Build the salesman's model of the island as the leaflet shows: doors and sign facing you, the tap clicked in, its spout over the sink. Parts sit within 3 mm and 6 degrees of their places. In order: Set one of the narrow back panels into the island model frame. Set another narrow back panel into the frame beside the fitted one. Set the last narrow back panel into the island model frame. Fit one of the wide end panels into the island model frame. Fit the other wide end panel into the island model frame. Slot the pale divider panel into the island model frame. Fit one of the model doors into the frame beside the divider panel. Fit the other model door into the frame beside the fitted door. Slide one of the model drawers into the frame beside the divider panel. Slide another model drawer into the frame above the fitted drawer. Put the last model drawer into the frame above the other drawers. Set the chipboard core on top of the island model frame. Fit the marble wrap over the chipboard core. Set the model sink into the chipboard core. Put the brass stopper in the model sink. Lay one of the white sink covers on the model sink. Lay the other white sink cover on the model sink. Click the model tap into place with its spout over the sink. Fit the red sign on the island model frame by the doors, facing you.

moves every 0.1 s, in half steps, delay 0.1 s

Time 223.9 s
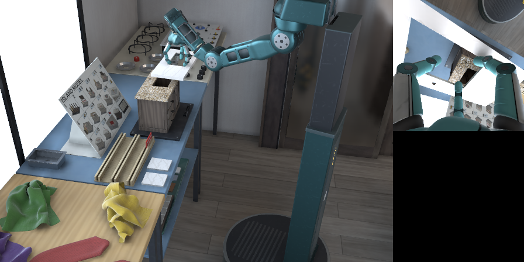C533 R476721740500600500475500403071t500453653i537521652m463521652e520697692

R451512419499494501500
R448514416497494500500
R451514425497494500500
R456512433
R469508449500498500500
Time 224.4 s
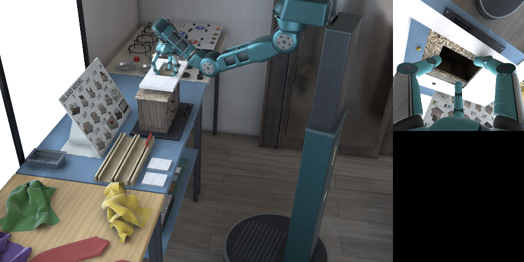C533 R464724720500600499480499402071t500453653i537521652m463521652e515697682

R479504465500498500500
R489502483
R496500496499498501500
R501498501
hold
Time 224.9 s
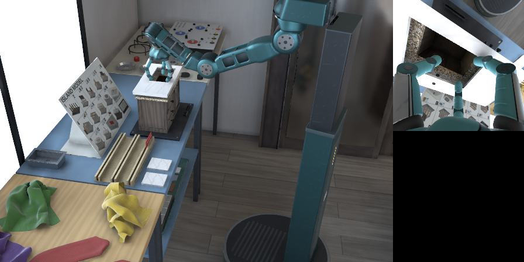C533 R459726712500600499482499402071t500453653i537521652m463521652e513696677

hold
hold
hold
hold
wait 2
R501508499499500501500
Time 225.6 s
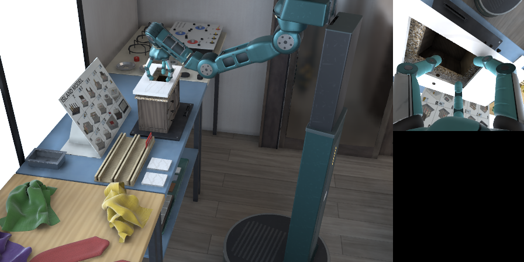C533 R459726712500600499482499402071t500453653i537521652m463521652e513696677

R501518496497500500500
R501520499497500500500
R500514500
R500512500
R500512500
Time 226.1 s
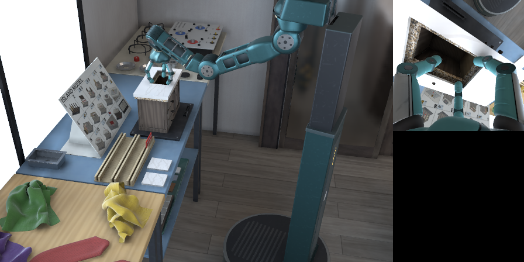C533 R459729712500600498482498402071t500453653i537521652m463521652e514698677

R501508499
hold
hold
hold
Rt500506500i507504502m493504502
Rt500511500i499500501m501500501
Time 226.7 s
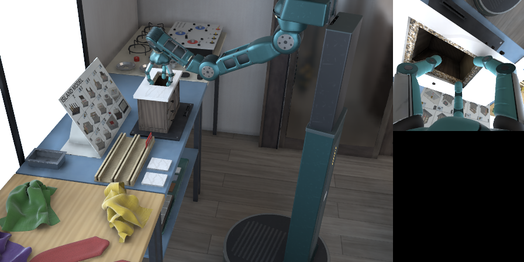C533 R459731712499600497482497402071t500453653i537521652m463521652e514698677

Rt500505500i497498501m503498501
Rt500506500i496497500m504498500
Rt500502499i498499499m502499499
Rt500511498i489493497m511494497
R499502501t500520494i476486491m523487491
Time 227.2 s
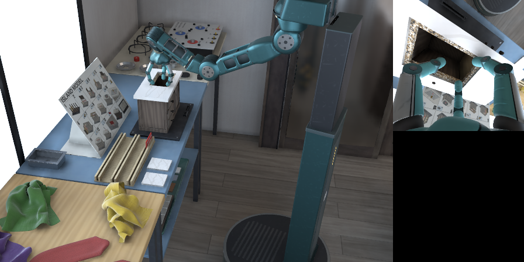C533 R459731712499600497482497402061t500462653i534520653m466520653e514698677

Rt500526490i469482485m531482485
Rt500492502i506504503m494504503
hold
Ri521512509
Rm491505502
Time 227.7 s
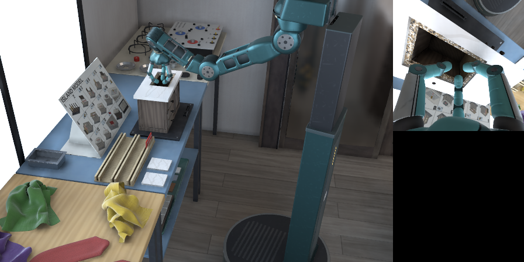C533 R459731712500600497482497402045t500467652i526515652m474515652e514698677

hold
R500492500
R500478497
R499472490500496500500t500506500i495497500m505497500
R497478477500490500500t500512500i490494500m510494500
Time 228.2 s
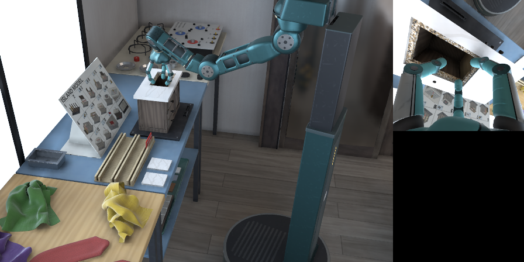C533 R459729712500600497482497402056t500464653i531518653m469518652e514698677

R495484460500482500500t500512500i489494500m510494500
R492486443500476500500t500504499i495497498m505497499
R490486431500470500500t500514494i482490491m517490492
R490486425500466500500t500501500i498499500m501499500
R490486425500466500500t500511496i487492494m513492494
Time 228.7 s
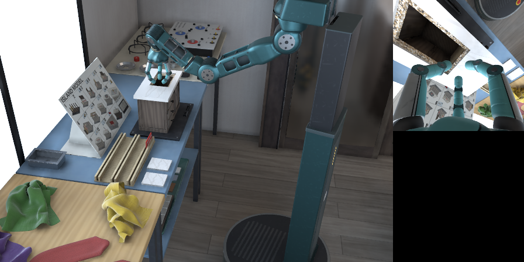C533 R457724700500600498501498400028t500477651i519511650m481511651e513700671

R490486428500466500500t500495503i506503504m495503504
R490488436499470499500t500505499i494497498m506496498
R492490455499480499500t500495503i508504504m493504504
R496494473499488501500
R497498489t500495502
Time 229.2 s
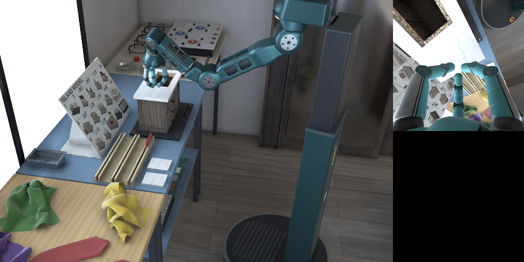C533 R455721682501600498528498404015t500482651i513507650m487508650e513701661

hold
R500498503500500500500
R501500501
R500500500
B502500502
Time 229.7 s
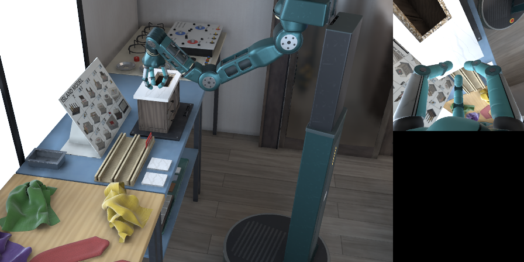C533 R455720681500600498531498405027t500478653i519511652m481511652e513702661

B509500508
B519500517
B529501527
B538501535
R493504499 B546502541
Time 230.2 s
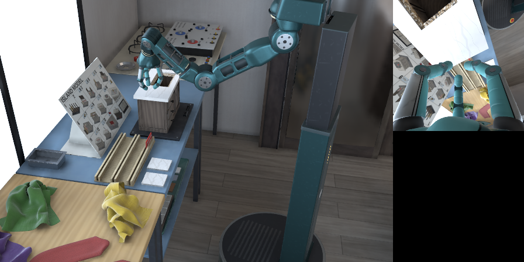C533 R445720675500600497537498407027t500478653i519511652m481511652e501702659

B553502547
B559503553
B564503557
R496502499 B566504560
B568504561
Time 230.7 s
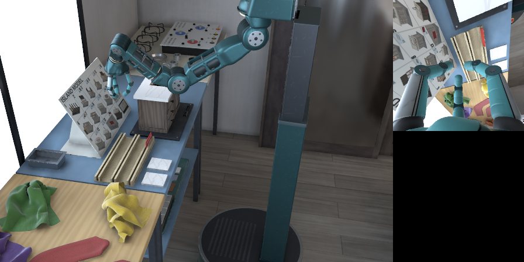C533 R413720655501600498554498416027t500478653i519511652m481511652e470702649

B567504560
B566504558
B563503556
B558503551
B552503547
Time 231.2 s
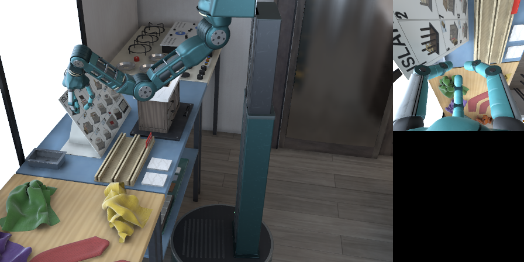C533 R384720627502600498570497429027t500478653i519511652m481511652e445702636

B545502541
B537502531
R504498501 B528501524
B518501515
R504496504 B508501507
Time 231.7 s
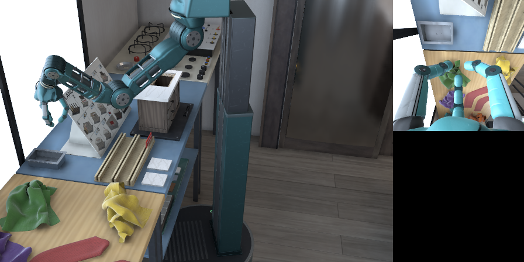C533 R367721604502600498580497439027t500478653i519511652m481511652e427702622

R506496506
hold
hold
hold
hold
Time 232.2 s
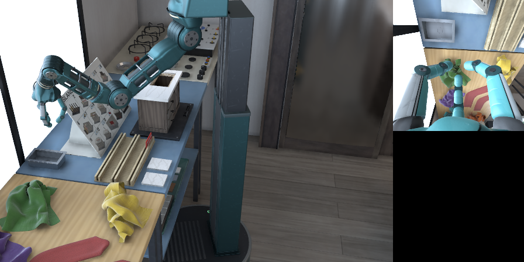C533 R367720604502600498580498440027t500478653i519511652m481511652e425702621

hold
hold
hold
R487516504500494500500 B500500500
R470538507500488500500
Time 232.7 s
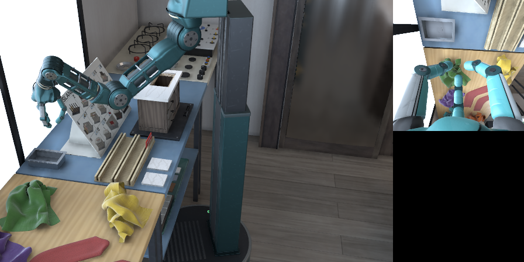C533 R366720603502600498580498440027t500478653i519511652m481511652e425702621

R458560511500482500500
R448572515500478503500
R446578522500476503500
R450580529500474503500
R457582537500474503500
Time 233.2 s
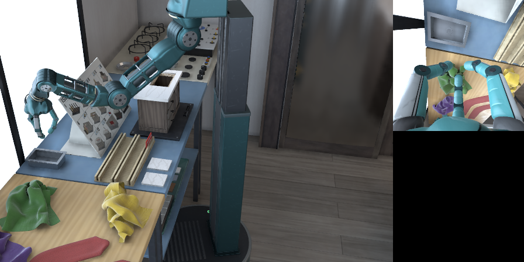C533 R355736606502600499589498455027t500478653i519511652m481511652e424704626

R463582542500474503500
R469578548500474503500
R474572548500476503500
R483556540500482503500
R489538528500488503500
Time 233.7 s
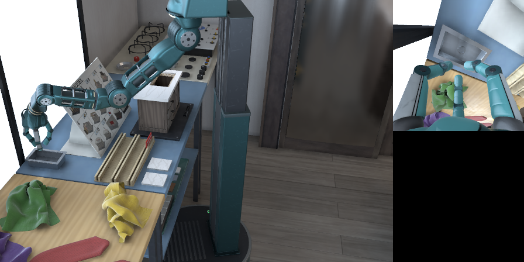C533 R345758618501600500597499478027t500478653i519511652m481511652e424709635

R494520514
hold
hold
hold
hold
hold
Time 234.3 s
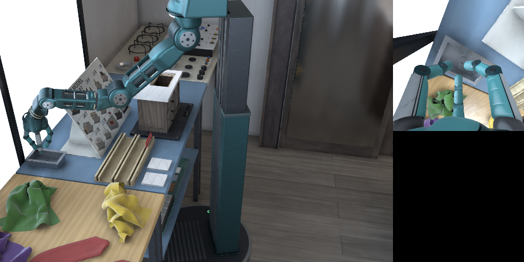C533 R343763621500600500599500483027t500478653i519511652m481511652e424710638

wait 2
R501518499
R503536500
R503542500
R500534500t500498500i503501500m497502500
R499520499t500492500i507504500m492504500
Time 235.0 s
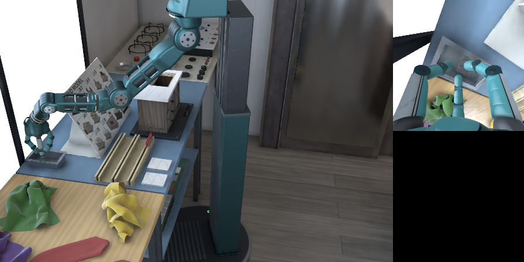C533 R344769621500600500599500483027t500478653i519511652m481511652e425711638

R499508499t500490500i509505500m490506500
Rt500492500i508505501
R503502500i509505501m493504501
Ri509505502m493504502
Ri509505502m492504502
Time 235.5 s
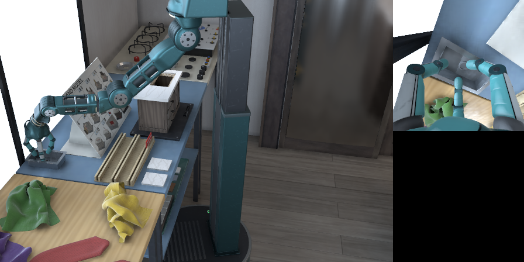C533 R344771621499600500599501483042t500467653i524514651m476514651e424710638

R501502501i510506502m492505502
R503482500503502500500i511506502m491505502
R503462500504506501500i511506503m490506502
R499448499506510503500i511507503
R500450500508512503500i512507503m489506502
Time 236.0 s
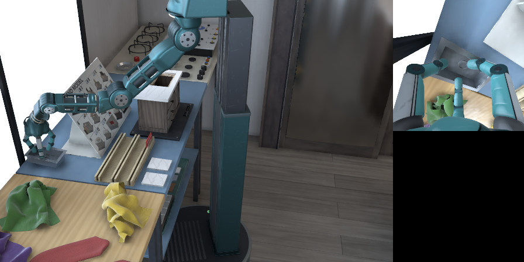C533 R344766621499600502598502480044t500467653i526515651m475514651e425711637

R501470499508510503500i513507502m488507502
R501494499504508501500m487508503
R500504500i514508503m486508503
Rm485509503
Ri515509503
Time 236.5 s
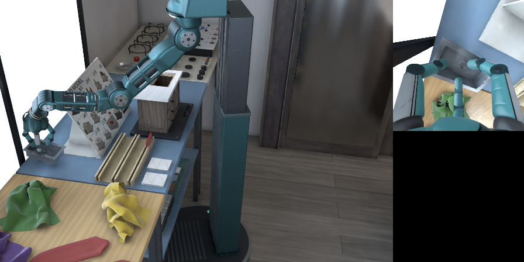C533 R344761621497600506596504473044t500467653i526515651m475514651e425709635

Ri516509503m484509503
Rm483510503
R500492500i517510503m482510503e501494499
R500480500i518510503m481511503e501480499
R500466500i518511503m480511503e501466499
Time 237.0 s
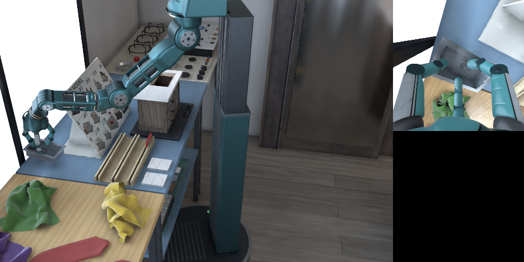C533 R344760621497600506596504473044t500467653i526515651m475514651e425709635

R500454500i519511503m480512503e501458499
R500446500i520511503m479512503e499456499
R500452500i520512503m478513503e500458500
R500456500i521512503m477513503e501460499
R501462501i522513503m476514503e501462499
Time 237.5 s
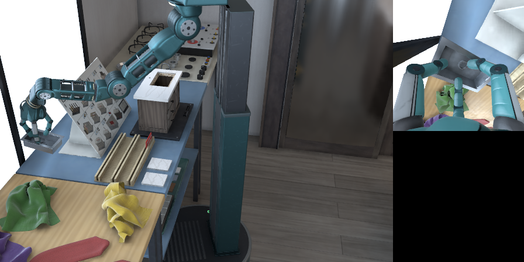C533 R344748621497600506596504473044t500467653i526515651m475514651e424698635

R500460500m475514503e501462499
R500464500i523513503m475515503e501462499
R500462500i524514503m474515503e501462499
R503462500m473516503e501462499
R500460500i525515503m472516503e501460499
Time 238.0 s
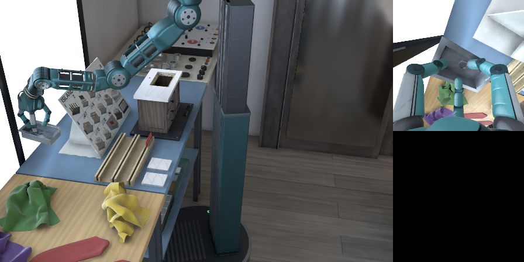C533 R344737621497600506596504473044t500467653i526515651m475514651e424688635

R500466500i526515503m471517503e501460499
R500478500i527515503e501466499
Ri527516503m470517503
Ri528516503m469518502
Ri529517503
